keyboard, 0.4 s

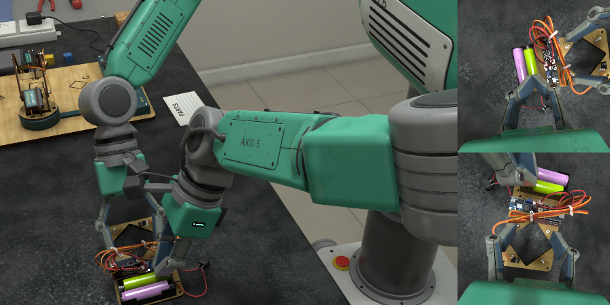R -147 595 585, 16 87 -47, -94 -1 -34, 65. L -96 576 518, -40 91 -14, -34 0 94, 0. Base. Camera 1371, 0 59 81, 100 0 0

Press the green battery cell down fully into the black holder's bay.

R> x2 L> a3 f2 s1
